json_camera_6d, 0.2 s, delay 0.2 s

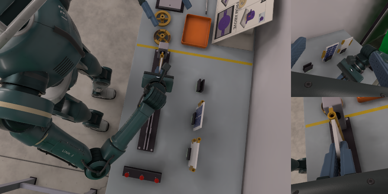R 57 -107 981, 12 -54 84, 98 18 -3, 5. L 78 -250 732, 49 86 10, -83 50 -23, 110. Base. Camera 1070, 0 -22 -98
{"right": {"position": [0.057, -0.107, 0.981], "rotation": [0.131, -0.826, -0.548, 0.984, 0.178, -0.032], "gripper": 0.005}, "left": {"position": [0.078, -0.250, 0.732], "rotation": [0.248, -0.025, -0.968, -0.834, 0.503, -0.227], "gripper": 0.110}, "base": [0.000, 0.000, 0.000]}

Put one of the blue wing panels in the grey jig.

{"right": {"position": [0.057, -0.110, 0.981], "rotation": [0.133, -0.825, -0.550, 0.983, 0.179, -0.031], "gripper": 0.000}, "left": {"position": [0.078, -0.250, 0.732], "rotation": [0.248, -0.025, -0.968, -0.834, 0.503, -0.227], "gripper": 0.110}, "base": [0.000, 0.000, 0.000]}
